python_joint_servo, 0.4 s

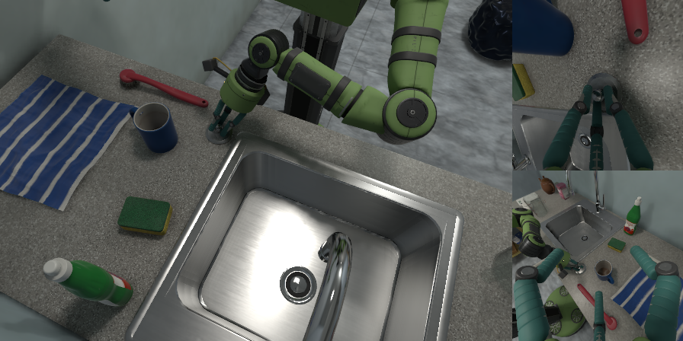R joints 42 68 -2 119 -70 75 -38, 446 -219 1246, 47 73 -50, 87 -31 39, 102. L joints 62 25 -83 124 -140 81 25, 417 -38 936, 40 -33 -86, -88 -39 -26, 21. Torso joints 772. Camera 767 259 1572, -41 -23 -89, -50 87 1
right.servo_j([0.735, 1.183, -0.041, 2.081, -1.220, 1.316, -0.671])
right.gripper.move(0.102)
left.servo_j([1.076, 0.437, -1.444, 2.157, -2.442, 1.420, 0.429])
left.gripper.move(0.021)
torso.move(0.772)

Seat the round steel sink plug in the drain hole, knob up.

right.servo_j([0.736, 1.183, -0.042, 2.080, -1.220, 1.317, -0.671])
left.servo_j([1.081, 0.436, -1.440, 2.159, -2.432, 1.426, 0.430])
left.gripper.move(0.012)
